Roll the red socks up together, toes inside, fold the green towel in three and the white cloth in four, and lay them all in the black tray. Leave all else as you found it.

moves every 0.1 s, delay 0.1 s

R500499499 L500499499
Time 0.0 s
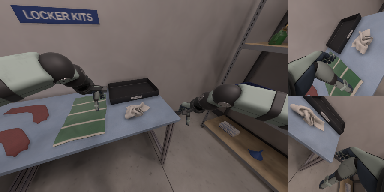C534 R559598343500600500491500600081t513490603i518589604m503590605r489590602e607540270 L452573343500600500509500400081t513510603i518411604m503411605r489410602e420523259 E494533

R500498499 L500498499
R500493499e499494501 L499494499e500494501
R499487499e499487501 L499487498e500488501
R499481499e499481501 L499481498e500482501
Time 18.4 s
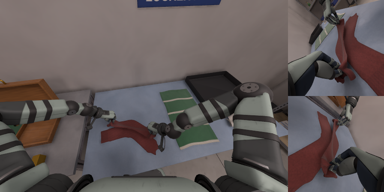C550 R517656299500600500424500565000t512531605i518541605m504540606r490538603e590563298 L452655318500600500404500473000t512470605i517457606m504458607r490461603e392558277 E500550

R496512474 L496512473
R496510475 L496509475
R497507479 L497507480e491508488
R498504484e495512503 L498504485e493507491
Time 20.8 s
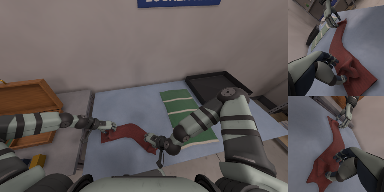C550 R514659287500600500424500565043t512512604i518566605m503567606r489567602e582567302 L449659306500600500404500473042t513488604i518433605m503433606r489433602e386561268 E500550

R488482511492500490500 L500475499
R490478514491501488500 L499468500
R508481519494505492500 L497465501
R529488524499508498500 L495467502
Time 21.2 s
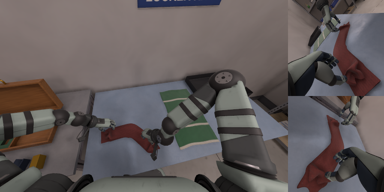C550 R512652292513598489426517565043t512512605i518566605m503567606r489567602e569548301 L449648307500600501404500473042t513488604i518433605m503433606r489433602e386556262 E500550

R543493527502510502500e558502485 L495468504500500500500
R547495528503510503500 L493470505
R548496528504510503500 L490470504
R546495526504510503500 L489470503e498496487
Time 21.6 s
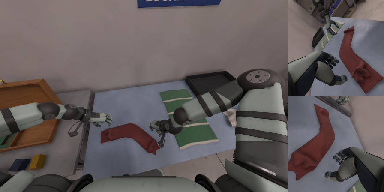C550 R528649304509599489436514575043t512512605i518566605m503567606r489567602e594549291 L445634309500600501404500473042t513488604i518433605m503433606r489433602e383553254 E500550

R547497520504509503500 L491475503499498500500
R550498513504508503500 L492480503499496500500
R553500504504508502500 L494485503500495500500
R554502497504507501500 L496489502500494500500e496508494
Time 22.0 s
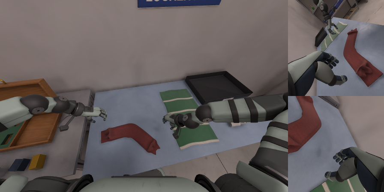C550 R549647311504600494446507584043t512512605i518566605m503567606r489567602e616555273 L441624310500600500405500469042t513488604i518433605m503433606r489433602e382553250 E500550

R555502494504507501500 L496492501500493500500e495513495
R555502494504507501500 L495492501500492500500e495512494
R548502494503506502500 L495493501500493500500
R541503494502505502500e509568435 L495493501500494500500
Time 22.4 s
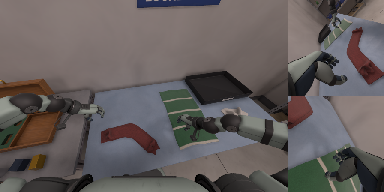C550 R571649310501600499454501589043t512512605i518566605m503567606r489567602e631575242 L439621312500600500409500460042t513488604i518433605m503433606r489433602e380558247 E500550

R539502495502504501500e498556448 L496494501500494500500
R540502494502505500500e492539458 L496494502500494500500e498507497
R533501495502505500500 L496496501500496500500e498508499
R518501497 L497498500500498500500e499505500
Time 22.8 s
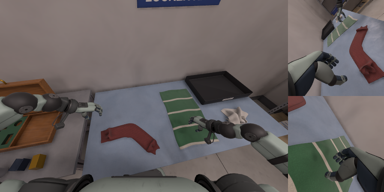C550 R587650308499600503460497592043t512512605i518566605m503567606r489567602e628594223 L437619313501600500412501452042t513488604i518433605m503433606r489433602e379561246 E500550

R506500499 L499499499
hold
hold
R500499499
